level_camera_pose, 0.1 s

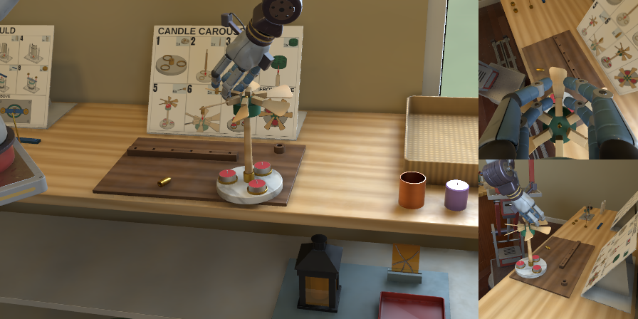R -57 482 1296, -47 80 36, 61 0 80, 17, tips 18 -16 146, 18 16 147, -18 18 146, -18 -18 147. Base. Camera 731, -3 45 89, 100 7 0
R486621574453580536561500580017t500500500i500500500m500500500r500500500 B500500500

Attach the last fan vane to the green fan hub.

R486618574453580536561500580017i500500499m500500501r500500499
